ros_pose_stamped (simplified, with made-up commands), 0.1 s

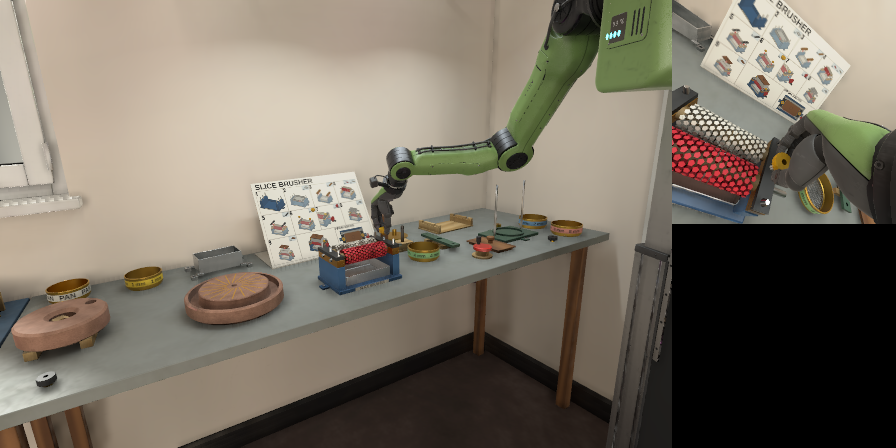R 418 -478 140, -7 1 -100, 27 -96 -3, 22, tips 15 28 124, 23 65 125, 6 66 124, -10 43 56. Base. Camera 627 599 438, -6 -97 -25, -100 8 -5
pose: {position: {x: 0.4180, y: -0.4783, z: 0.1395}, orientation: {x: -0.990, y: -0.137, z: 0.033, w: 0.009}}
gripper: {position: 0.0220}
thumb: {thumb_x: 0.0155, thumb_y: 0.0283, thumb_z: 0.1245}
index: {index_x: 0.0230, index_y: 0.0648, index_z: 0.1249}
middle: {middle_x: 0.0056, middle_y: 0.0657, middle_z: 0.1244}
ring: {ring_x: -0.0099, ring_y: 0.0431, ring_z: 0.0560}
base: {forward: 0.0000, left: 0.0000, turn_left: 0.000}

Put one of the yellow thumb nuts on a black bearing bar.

pose: {position: {x: 0.4180, y: -0.4785, z: 0.1344}, orientation: {x: -0.989, y: -0.145, z: 0.033, w: 0.009}}
gripper: {position: 0.0071}
thumb: {thumb_x: 0.0177, thumb_y: 0.0505, thumb_z: 0.1174}
index: {index_x: 0.0218, index_y: 0.0534, index_z: 0.1220}
middle: {middle_x: 0.0055, middle_y: 0.0557, middle_z: 0.1206}
ring: {ring_x: -0.0099, ring_y: 0.0432, ring_z: 0.0560}
base: {forward: 0.0000, left: 0.0000, turn_left: -0.001}
